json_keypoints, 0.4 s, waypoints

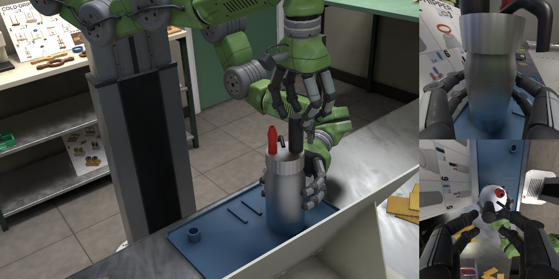R 640 74 259, 0 0 -100, -99 -12 0, 36, tips 18 -26 147, 18 26 147, -18 26 147, -18 -26 147. L 633 44 89, 44 -89 -14, -90 -45 0, 72, tips 19 45 146, 18 -43 146, -18 -43 147, -18 46 147. Base. Camera 1205 -391 638, -78 38 -50, 48 87 -9
{"right": {"points": [640.6, 74.4, 378.7, 668.0, 77.8, 258.6, 612.7, 70.9, 258.7], "thumb": [18.4, -25.9, 147.1], "index": [18.4, 25.8, 146.7], "middle": [-18.4, 26.0, 146.8], "ring": [-18.4, -26.1, 147.1]}, "left": {"points": [580.5, 150.3, 105.6, 592.2, 23.4, 89.2, 674.6, 64.4, 89.0], "thumb": [18.5, 45.2, 146.5], "index": [18.4, -42.8, 146.4], "middle": [-18.4, -43.4, 146.8], "ring": [-18.4, 45.5, 146.8]}, "base": [0.0, 0.0, 0.000]}

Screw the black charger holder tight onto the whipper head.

{"right": {"points": [632.6, 76.5, 372.7, 654.6, 93.6, 252.7, 610.2, 59.5, 252.7], "thumb": [18.3, -25.9, 147.1], "index": [18.4, 26.5, 146.8], "middle": [-18.4, 25.6, 146.7], "ring": [-18.4, -26.2, 147.0]}, "left": {"points": [580.2, 150.0, 105.7, 598.1, 26.1, 89.4, 668.1, 61.0, 89.3], "thumb": [18.5, 27.2, 144.5], "index": [19.4, -13.9, 140.4], "middle": [-17.4, -14.5, 141.8], "ring": [-17.4, 17.5, 143.5]}, "base": [-0.1, 0.1, 0.000]}
